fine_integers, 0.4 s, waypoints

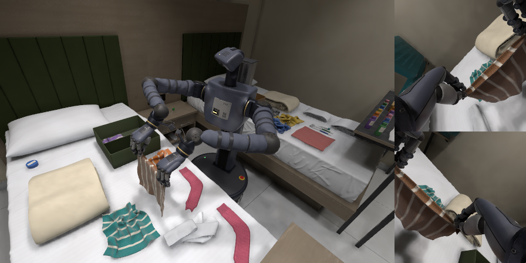R 657 -114 838, 17 -11 -98, 98 -3 18, 0, tips 15 42 124, 23 53 126, 5 54 124, -13 47 122, -28 49 110. L 700 93 837, 19 4 -98, -92 36 -17, 0, tips 17 -39 125, 22 -53 126, 5 -50 126, -13 -47 122, -28 -49 110. Base. Camera 1055 478 1437, -68 -47 -56, -60 79 7
65731,-11444,83792,21186,20434,762,0,1484,4244,12436,2250,5265,12640,548,5363,12431,-1291,4722,12167,-2793,4929,10965,70008,9314,83671,-16761,24345,-1174,0,1679,-3897,12516,2239,-5277,12643,498,-4984,12598,-1290,-4676,12189,-2793,-4857,10953,0,0,0

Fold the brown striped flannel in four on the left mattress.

65719,-11490,83795,21179,20435,752,0,2106,8325,9999,1865,2706,11369,468,4428,11926,-1294,4726,12171,-2780,4968,10963,70018,9379,83672,-16758,24336,-1161,0,2137,-8239,10026,1766,-2467,11204,541,-3715,11853,-1290,-4670,12189,-2787,-4853,10953,11,2,-1
